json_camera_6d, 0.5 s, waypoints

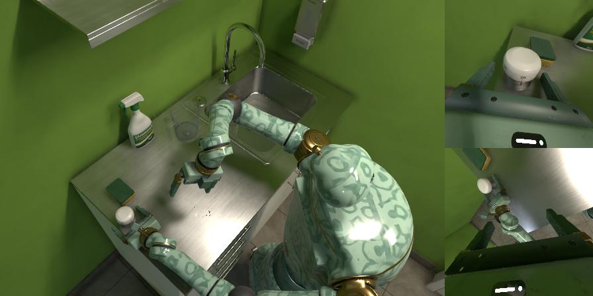R -98 131 969, -39 64 66, 85 -2 53, 110. L -338 253 1116, -73 -31 61, 65 -59 48, 96. Camera 1999, 5 -58 -81
{"right": {"position": [-0.098, 0.131, 0.969], "rotation": [-0.353, -0.767, 0.536, 0.848, -0.021, 0.529], "gripper": 0.110}, "left": {"position": [-0.338, 0.253, 1.116], "rotation": [-0.204, -0.748, -0.631, 0.651, -0.585, 0.483], "gripper": 0.096}}

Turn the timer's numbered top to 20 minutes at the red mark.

{"right": {"position": [-0.098, 0.131, 0.969], "rotation": [-0.353, -0.767, 0.536, 0.848, -0.021, 0.529], "gripper": 0.110}, "left": {"position": [-0.284, 0.269, 1.061], "rotation": [-0.252, -0.760, -0.599, 0.650, -0.592, 0.477], "gripper": 0.104}}
